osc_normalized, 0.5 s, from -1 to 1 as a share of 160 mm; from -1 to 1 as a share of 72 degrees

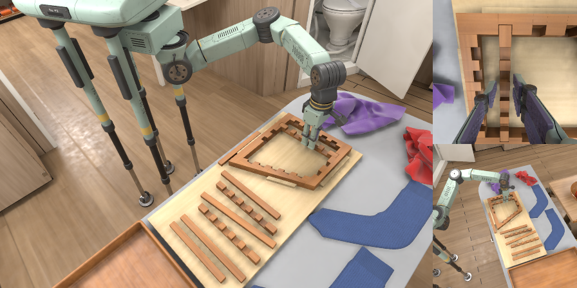R 763 -85 47, 0 0 -100, -39 -92 0, 28. Camera 783 -760 735, -33 59 -74, 91 41 -9

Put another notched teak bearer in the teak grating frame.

[-0.126, -0.389, 0.268, 0.000, 0.000, 0.000, 0.53]
